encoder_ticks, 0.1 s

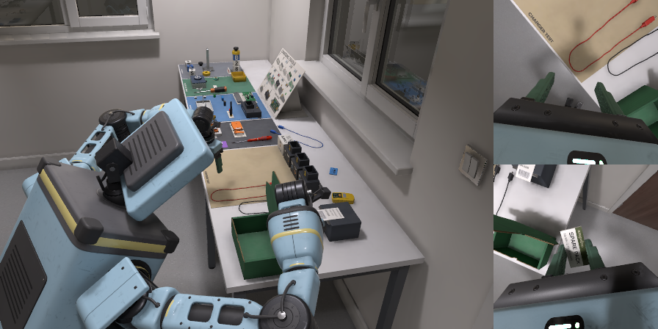R joints 150 59 -93 111 91 -85 43, 548 -287 985, 42 6 -91, 17 -99 2, 35. L joints 140 46 -95 91 92 -91 58, 600 289 909, 17 5 -98, 24 -97 -1, 77. Torso joints 277. Base. Camera -97 -867 1746, 51 68 -53, 81 -59 1
3759,2721,993,3314,3087,1079,2535,35,3644,2576,968,3085,3089,1011,2712,77,277,0,0,2048

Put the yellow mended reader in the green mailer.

3760,2721,993,3314,3088,1078,2536,32,3645,2576,968,3085,3089,1012,2712,77,277,5,36,2000
